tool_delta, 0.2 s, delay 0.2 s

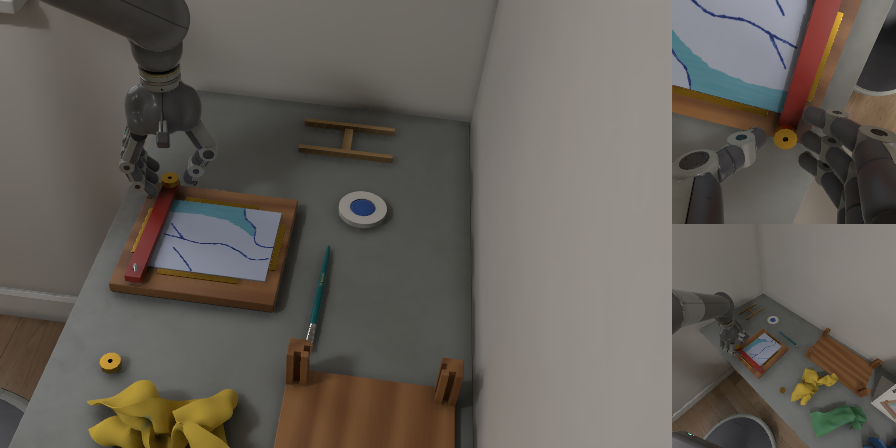R -216 841 975, 0 100 0, -99 0 -11, 39, tips 0 -32 176, 30 30 178, 0 30 178, -30 30 178. Base. Camera 905, 4 69 72, 100 -6 0

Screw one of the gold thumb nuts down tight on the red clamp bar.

R500501500500500498493t500507500i500493500m500493500r500494500 B500500500
